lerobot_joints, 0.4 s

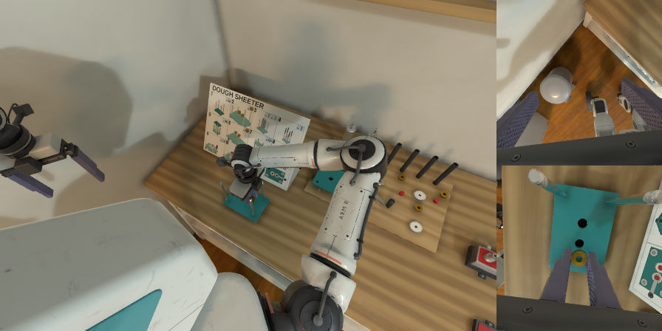R joints 106 48 -119 109 -85 70 17, 436 -230 73, 0 0 -100, 64 -77 0, 23. L joints 131 31 -116 74 124 -98 37, 509 222 348, 0 0 -100, 0 -100 0, 128. Torso joints 395. Base. Camera 44 -180 890, 54 -8 -84, -30 -95 -10
{"right_j1.pos": 105.9, "right_j2.pos": 47.6, "right_j3.pos": -119.2, "right_j4.pos": 108.5, "right_j5.pos": -85.0, "right_j6.pos": 70.0, "right_j7.pos": 17.4, "right_grip.pos": 18, "left_j1.pos": 131.3, "left_j2.pos": 31.2, "left_j3.pos": -115.8, "left_j4.pos": 73.7, "left_j5.pos": 123.5, "left_j6.pos": -98.0, "left_j7.pos": 36.8, "left_grip.pos": 100, "t1.pos": 395.4, "forward.pos": 0.0, "left.pos": 0.0, "turn_left.pos": 0.0}

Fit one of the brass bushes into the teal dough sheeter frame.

{"right_j1.pos": 105.4, "right_j2.pos": 47.3, "right_j3.pos": -119.3, "right_j4.pos": 108.2, "right_j5.pos": -85.3, "right_j6.pos": 69.6, "right_j7.pos": 17.6, "right_grip.pos": 1, "left_j1.pos": 131.2, "left_j2.pos": 31.2, "left_j3.pos": -115.8, "left_j4.pos": 73.6, "left_j5.pos": 123.6, "left_j6.pos": -98.0, "left_j7.pos": 36.8, "left_grip.pos": 100, "t1.pos": 395.4, "forward.pos": -0.1, "left.pos": 0.0, "turn_left.pos": 0.0}
